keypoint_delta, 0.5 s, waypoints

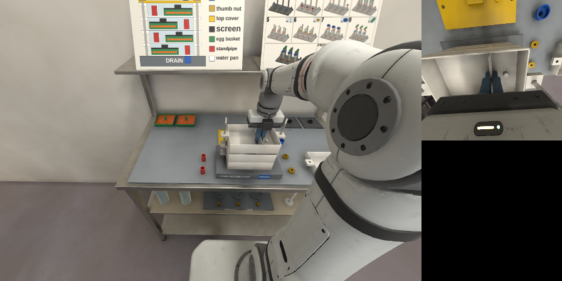R 186 407 441, 0 100 -2, 100 0 -2, 4. Base. Head 1 43. Camera 572, 0 68 73, 100 0 0

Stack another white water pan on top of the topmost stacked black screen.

R500503499484500502516500502 B500500500
